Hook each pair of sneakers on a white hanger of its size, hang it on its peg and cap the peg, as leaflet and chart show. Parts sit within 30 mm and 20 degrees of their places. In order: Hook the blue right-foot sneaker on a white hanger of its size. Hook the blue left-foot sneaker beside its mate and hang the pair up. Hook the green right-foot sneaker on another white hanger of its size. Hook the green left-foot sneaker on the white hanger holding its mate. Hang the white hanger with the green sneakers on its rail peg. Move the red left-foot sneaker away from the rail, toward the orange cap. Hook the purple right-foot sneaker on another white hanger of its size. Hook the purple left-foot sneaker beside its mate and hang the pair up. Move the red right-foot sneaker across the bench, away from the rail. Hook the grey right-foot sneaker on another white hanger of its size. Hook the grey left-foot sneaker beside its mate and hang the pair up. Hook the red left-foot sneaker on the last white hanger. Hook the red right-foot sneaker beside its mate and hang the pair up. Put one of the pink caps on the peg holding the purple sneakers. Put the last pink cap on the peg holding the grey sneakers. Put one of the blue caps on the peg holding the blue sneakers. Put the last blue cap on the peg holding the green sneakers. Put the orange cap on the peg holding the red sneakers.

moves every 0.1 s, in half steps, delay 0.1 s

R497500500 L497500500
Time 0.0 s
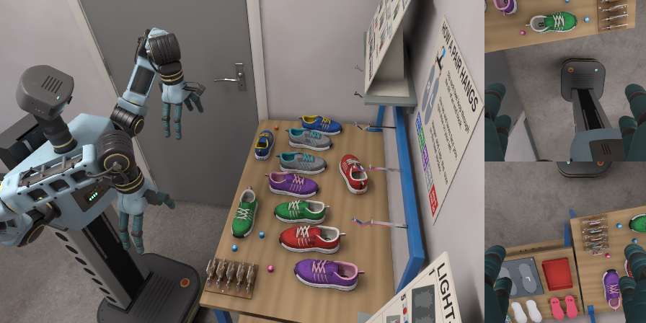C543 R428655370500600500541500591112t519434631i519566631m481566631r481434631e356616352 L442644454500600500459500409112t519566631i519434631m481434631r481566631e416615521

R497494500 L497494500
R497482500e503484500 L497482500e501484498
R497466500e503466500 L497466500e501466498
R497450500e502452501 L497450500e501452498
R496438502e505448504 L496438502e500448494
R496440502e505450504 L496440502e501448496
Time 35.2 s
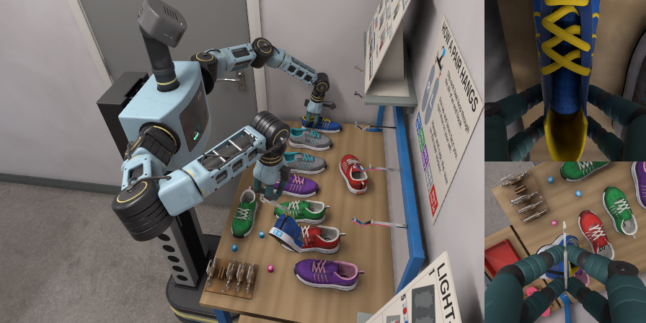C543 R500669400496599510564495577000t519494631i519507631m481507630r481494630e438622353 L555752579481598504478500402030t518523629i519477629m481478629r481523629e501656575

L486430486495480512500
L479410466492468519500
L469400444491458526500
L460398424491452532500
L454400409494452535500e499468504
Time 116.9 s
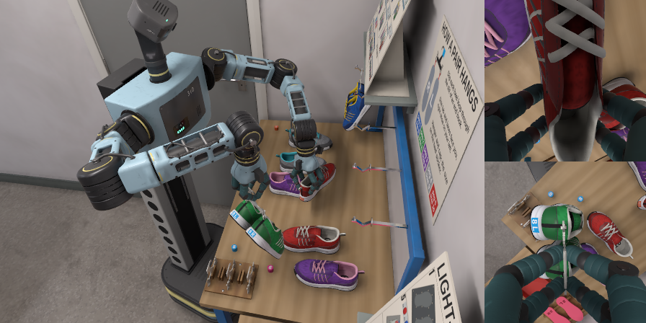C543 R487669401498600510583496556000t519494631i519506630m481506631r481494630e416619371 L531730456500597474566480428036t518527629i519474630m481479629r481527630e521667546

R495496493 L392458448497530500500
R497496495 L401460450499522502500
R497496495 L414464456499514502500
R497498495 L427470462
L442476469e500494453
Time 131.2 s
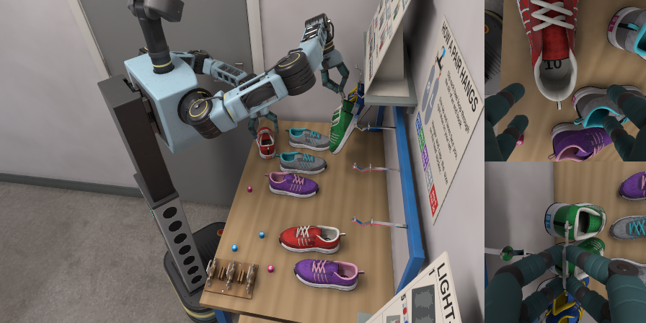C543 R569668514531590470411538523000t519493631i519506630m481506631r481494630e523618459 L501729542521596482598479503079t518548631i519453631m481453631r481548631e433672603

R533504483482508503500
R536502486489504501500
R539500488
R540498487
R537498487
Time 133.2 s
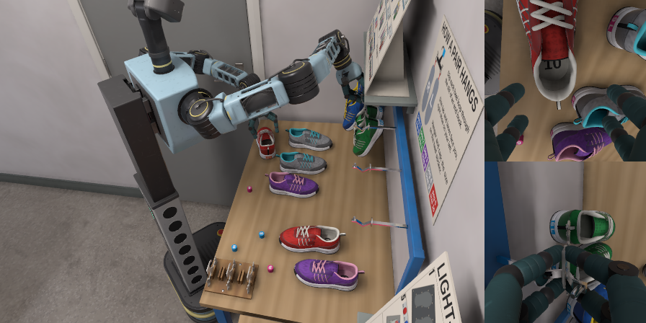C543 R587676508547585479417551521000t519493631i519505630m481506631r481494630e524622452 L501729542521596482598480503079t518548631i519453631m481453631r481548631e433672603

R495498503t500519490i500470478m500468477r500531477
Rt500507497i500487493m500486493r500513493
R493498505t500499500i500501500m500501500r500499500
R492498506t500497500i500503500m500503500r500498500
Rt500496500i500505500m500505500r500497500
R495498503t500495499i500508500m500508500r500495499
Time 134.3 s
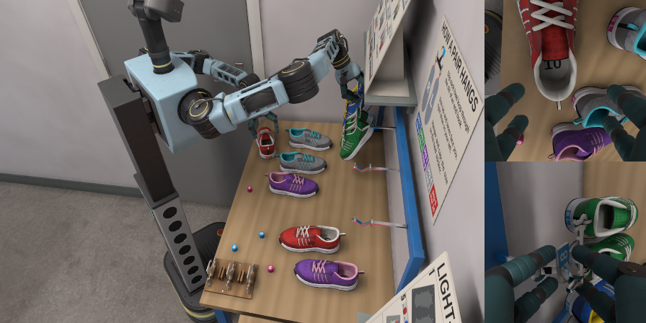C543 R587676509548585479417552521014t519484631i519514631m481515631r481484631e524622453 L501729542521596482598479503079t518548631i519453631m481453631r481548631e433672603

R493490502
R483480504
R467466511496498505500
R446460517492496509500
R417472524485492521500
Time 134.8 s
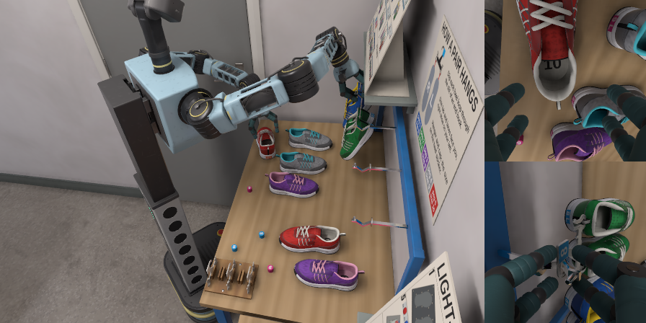C543 R584673509547585478417551521013t519485631i519514631m481515631r481485631e524621453 L501729542521596482598480503079t518548631i519453631m481453631r481548631e433672603

R391494526477488530500t500494500i500507500m500506500r500494500
R377522521475484539500e496496536
R374540516477480543500e498502530
R373554508481476544500
R374562500485472542500
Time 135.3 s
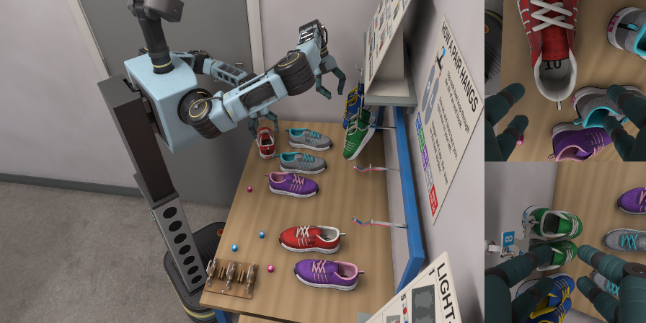C543 R562673514530590469406534505024t519480631i519520631m481520631r481480631e523618458 L501729542521596482598480503079t518548631i519453631m481453631r481548631e433672603

R377570493493468539500
R381576486499464536500
R385582481507458532500e511532465
R389586476509454529500
R393590472513450524500
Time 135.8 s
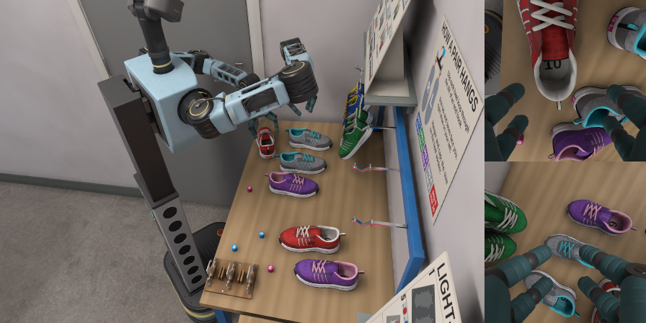C543 R535689513514594470403507478026t519479631i519521631m481521631r481479631e525624454 L501729542521596482598480503079t518548631i519453631m481453631r481548631e433672603

R398592469516446521500
R405596464519446518500
R412596462518448516500e505544451
R423592464517454511500e502542460
R436584467515464507500e501538472 Le502494501
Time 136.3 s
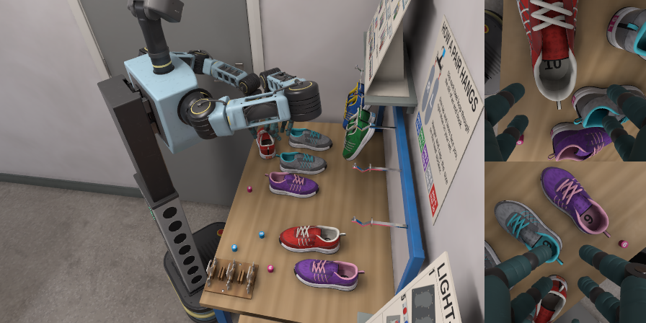C543 R513710507509599486419498441026t519479631i519521631m481521631r481479631e526633444 L501729542521596482598479503079t518548631i519453631m481453631r481548631e433672603

R451572474510476506500
R466558479
R478544486
R487528491
R494514495
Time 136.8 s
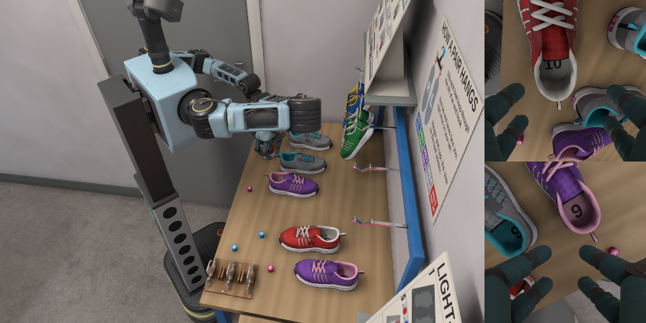C543 R503726501506600494431500428026t519479631i519521631m481521631r481479631e527641441 L501729542521596482598480503079t518548631i519453631m481453631r481548631e433672603

R497506497
hold
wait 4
R500498500
hold
hold
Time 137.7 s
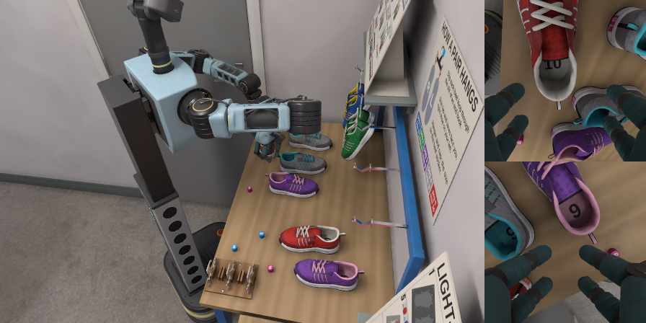C543 R503728501506600494431500428026t519479631i519521631m481521631r481479631e527642441 L501729542521596482598479503079t518548631i519453631m481453631r481548631e433672603

hold
hold
R497500500 B499499496
B498498488
B498497478
B497496469
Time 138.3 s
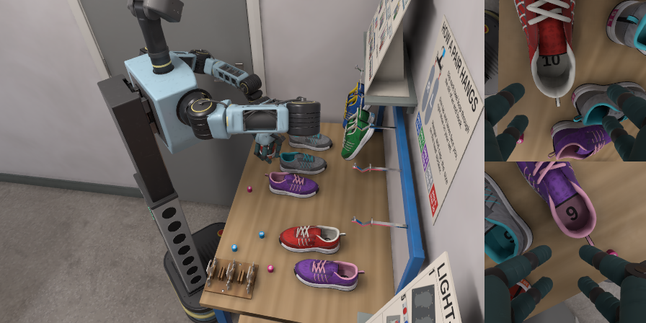C543 R503728498506600494429500430026t519479631i519521631m481521631r481479631e526642438 L502729539520596481598479501079t518548631i519453631m481453631r481548631e435672602

B495494461
B494493453
B493492446
B492491439
B491490434
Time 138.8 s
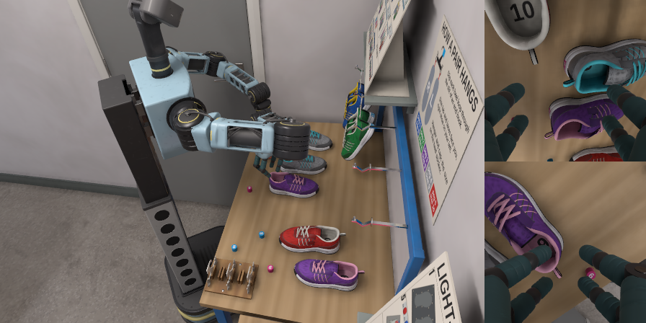C543 R501728478505600493418500443026t519479631i519521631m481521631r481479631e515642417 L508729518517596478596480484079t518548631i519453631m481453631r481548631e451672593

B491490429
B490489425
B490489422
B490489421
B489489420
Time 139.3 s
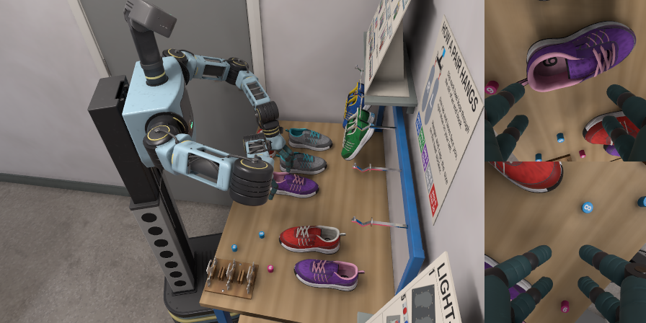C543 R492728446503600492405500468026t519479631i519521631m481521631r481479631e488642384 L509729482510596474588480457079t518548631i519453631m481453631r481548631e475672571

B489488420
B490488422
B490489424
B491490427
B491490432
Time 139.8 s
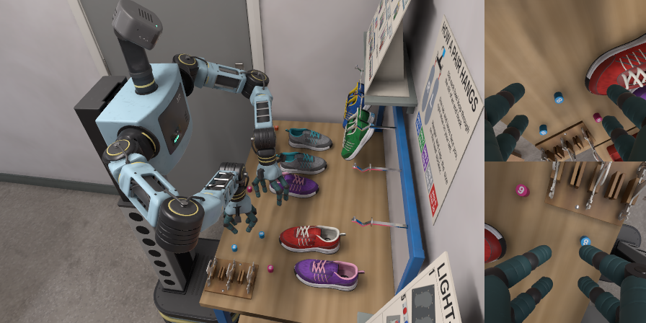C543 R472728416500600492400500498026t519479631i519521631m481521631r481479631e450642359 L499729446502596473571480433079t518548631i519453631m481453631r481548631e494672541

B492491438
B493492443
B494493450
B494494458
B495495466
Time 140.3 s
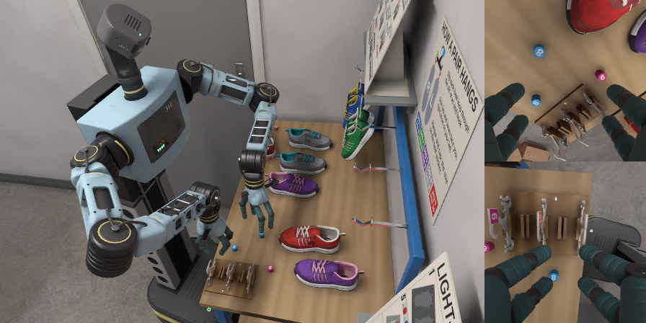C543 R452728400498600492402500520026t519479631i519521631m481521631r481479631e417642348 L486729422496596473555480419079t518548631i519453631m481453631r481548631e501672515

B497496475
B498497484
B499499492
hold
hold
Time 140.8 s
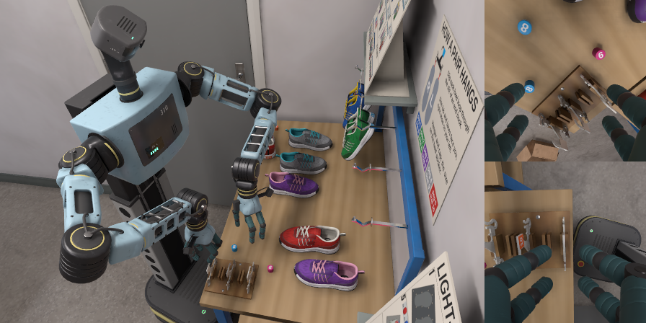C543 R445728395498600492404500527026t519479631i519521631m481521631r481479631e404642345 L480729416494596473549480415079t518548631i519453631m481453631r481548631e502672505

hold
hold
hold
L502498510t501504500i500495500m500495500r500504500
L509498523501502498500
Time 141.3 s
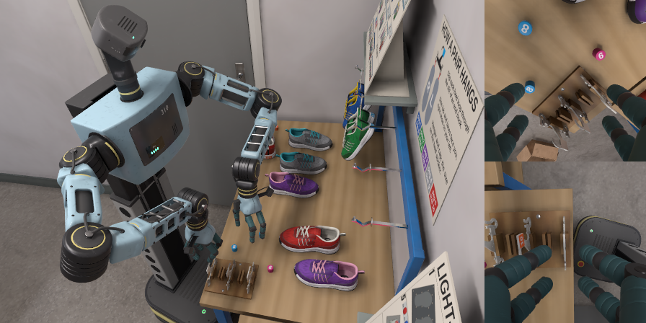C543 R445728395498600492404500527026t519479631i519521631m481521631r481479631e404642346 L480729416494596473549479415079t518548631i519453631m481453631r481548631e502672505

L520500548504506498500
L530502570505514497500t500501500r500502500
L543506594507524495500
L555508612510534495500
L564508622514540493500
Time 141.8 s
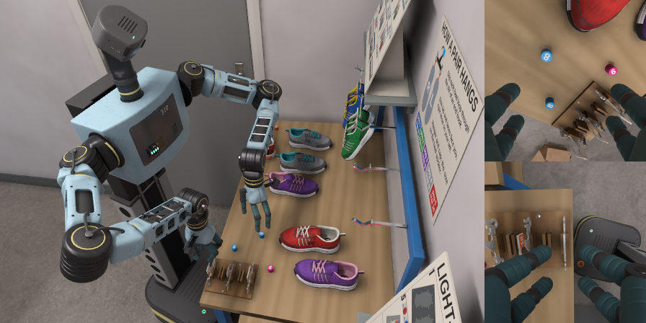C543 R445728395498600492404500527026t519479631i519521631m481521631r481479631e404642346 L487730430494597477539481410087t519552631i519448631m481448631r481552631e504669515

L568504626515544495500
L572496629515546495500
L573490627515546495500
L574484626515544495500
L572480622515542495500
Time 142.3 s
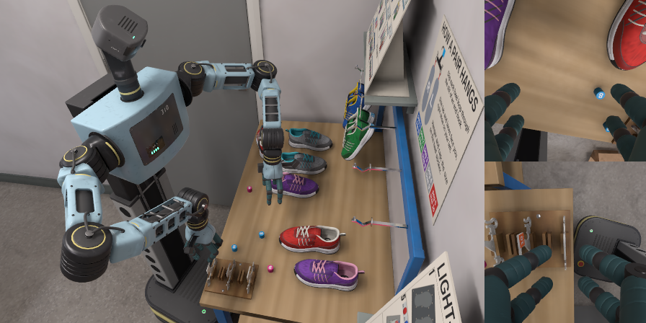C543 R446728396498600492404500527026t519479631i519521631m481521631r481479631e404642346 L503730458493599489506489401087t519552631i519448631m481448631r481552631e502661537

L566480611512536495500
L558482599511532496500
L544492582511526496500
L531502566510522498500
L516510543507514498500
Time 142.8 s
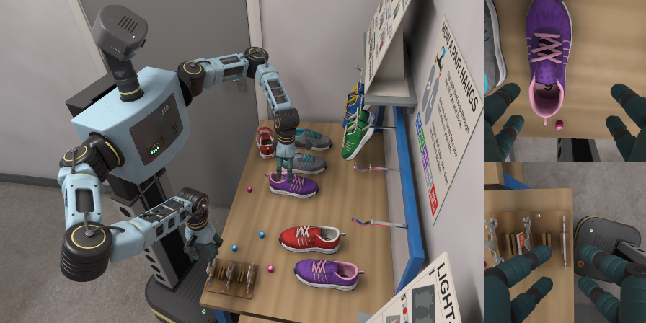C543 R446728396498600492404500527026t519479631i519521631m481521631r481479631e404642346 L517726481494600499480498402087t519552631i519448631m481448631r481552631e496654551

L505514522504510498500
L501510508
hold
L497500500
hold
hold
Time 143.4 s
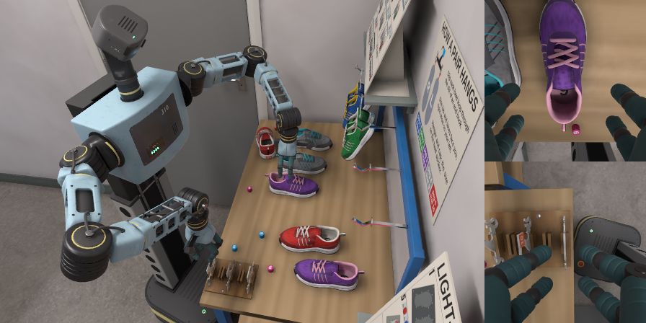C543 R446728396498600492404500527026t519479631i519521631m481521631r481479631e404642346 L518729485495600501474500403087t519552631i519448631m481448631r481552631e495654553

hold
hold
L497500497
hold
hold
L498498499
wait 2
R497506500t500504500i500496500m500495500r500504500 L493504502
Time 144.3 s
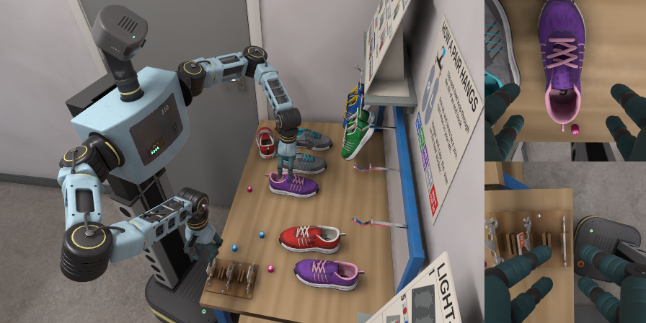C543 R446728396498600492404500527026t519479631i519521631m481521631r481479631e404642346 L518729484495600502474500403087t519552631i519448631m481448631r481552631e495654553

R499514502 L488510505500500503500
R497528500500498500500t500504500i500496500 L481524510501500508500
R497538497t500502499i500496499m500495498r500504499 L476536513501498514500
R497542497t500510497i500485495m500485494r500515495 L472554511503498515500e506510490
R497540497501498498500t500503500i500496499m500495499r500504499 L472564508504498514500
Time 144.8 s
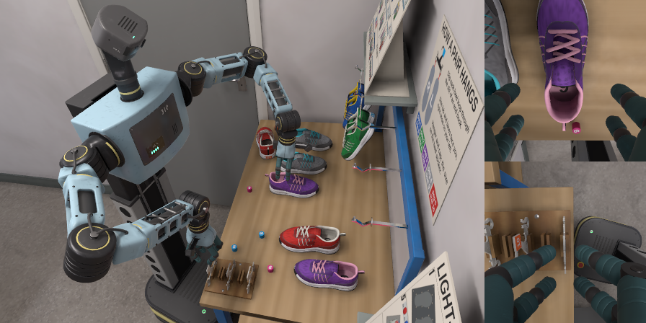C543 R445732396497600492403500526017t519484631i519517631m481516631r481483630e405644346 L515733486491600502475499403087t519552631i519448631m481448631r481552631e495655553

R497538497t500507498i500489496m500489496r500511496 L476568506504498511500
R497534497t500495502i500507503m500508503r500493503 L479564503504498508500
R497532500r500493503 L483554504
R497526500 L487544502502500501500t500494500i500505500m500504500r500495500
R497520500 L490530502
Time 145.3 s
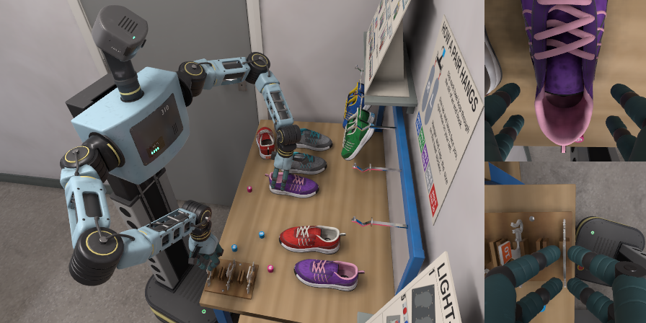C543 R445741395498600492403500525010t519486631i519512630m481512630r481487630e406648347 L511747487482598505476500403088t519552631i519448631m481448631r481552631e496659549

R498514499 L493520502500500500500t500494500i500505500m500504500r500495500
Li500505500m500504500r500495500
Lt500498500m500505500
R497500500 Lt500493500i500509500m500509500r500491500
Lt500499500i500501500m500502500r500499500
